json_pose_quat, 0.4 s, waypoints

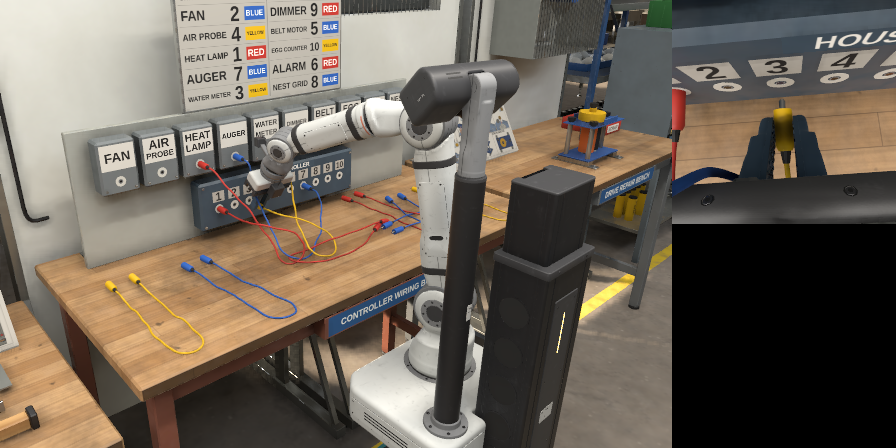R 592 123 90, 56 0 -83, -1 -100 0, 15. Base. Camera -616 932 661, 68 -61 -40, -67 -75 1
{"arm": {"position": [0.592, 0.123, 0.090], "rotation": [0.001, 0.956, -0.004, 0.293], "gripper": 0.015}, "base": [0.000, 0.000, 0.000]}

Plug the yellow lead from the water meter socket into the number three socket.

{"arm": {"position": [0.602, 0.123, 0.093], "rotation": [0.001, 0.957, -0.005, 0.292], "gripper": 0.000}}
